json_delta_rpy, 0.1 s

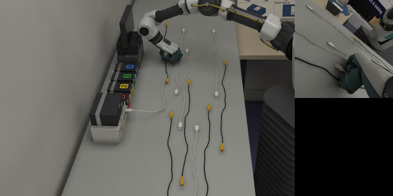R 387 -564 846, -1 -1 -100, -84 55 1, 9, tips 17 30 106, 18 64 107, 7 44 74, -9 40 66, -21 39 59. Base. Camera 1003 818 1815, -26 -75 -62, -92 38 -8

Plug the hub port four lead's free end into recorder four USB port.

{"arm": {"grip": 0.08, "thumb": {"thumb_x": -0.1, "thumb_y": 2.2, "thumb_z": -0.7}, "index": {"index_x": 0.9, "index_y": -2.5, "index_z": 0.0}}}
